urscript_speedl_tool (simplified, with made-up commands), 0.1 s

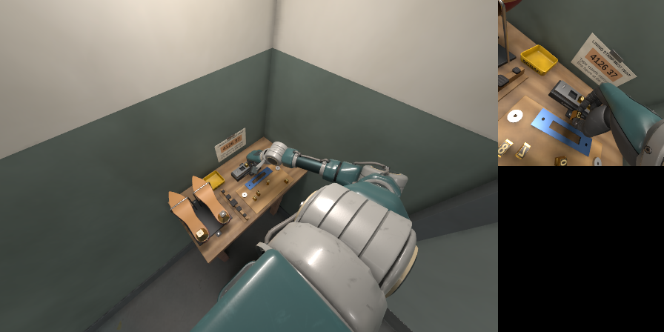R 22 689 461, 0 100 -1, -70 1 72, 4, tips 15 32 124, 16 58 125, 7 45 63, -10 42 56, -22 41 51. Base. Head -42 55. Camera 1581, 0 82 57, 100 0 0

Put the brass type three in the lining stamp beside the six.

speedl(in_tool([0.036, 0.178, -0.005, 0.03, 0.04, 0.19]), a=5)
rq_move(255)
set_thumb([0.000, 0.000, 0.000])
set_index([0.000, 0.000, 0.000])
set_middle([0.000, 0.000, 0.000])
set_ring([-0.002, 0.012, -0.014])
set_little([0.000, 0.000, 0.000])
set_base([0.000, 0.000, 0.00])
set_head([0.00, 0.00])
